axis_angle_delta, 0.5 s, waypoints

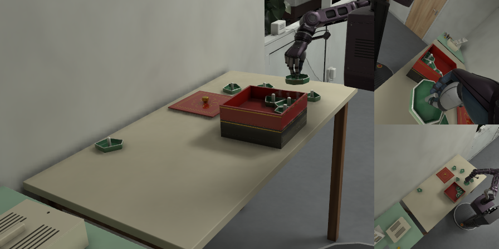R 396 -121 156, 0 5 -100, -5 100 5, 6, tips 13 30 105, 20 47 105, 5 49 105, -9 35 51, -18 34 46. Base. Camera -498 1273 673, 68 -62 -40, -70 -71 -8

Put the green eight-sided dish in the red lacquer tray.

position: -0.8 19.5 2.3; rotation: 0.03 0.02 1.00 13.5; gripper: 0.0; thumb: 0.0 0.6 -0.2; index: -0.1 -0.3 -0.1; middle: 0.0 -0.3 -0.1; ring: 0.0 0.0 0.0; little: 0.0 0.0 0.0
base: 0.0 0.0 0.0
